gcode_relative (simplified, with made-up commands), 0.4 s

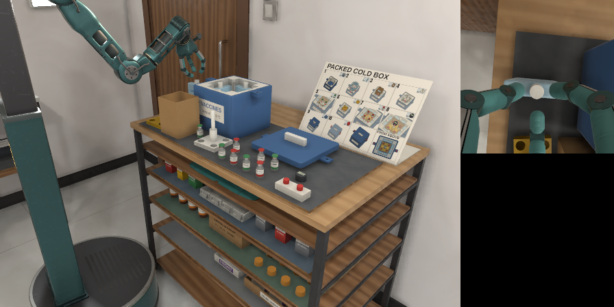R 590 65 1062, 37 6 -93, -24 -96 -15, 34, tips 0 -26 152, 22 13 153, -22 13 152. Base. Camera -172 -1360 1438, 50 75 -44, 83 -56 0

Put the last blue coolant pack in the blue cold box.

G91 G1 X-0.3 Y-0.4 Z-5.5 A0.0 B-0.2 C0.1 S34.9
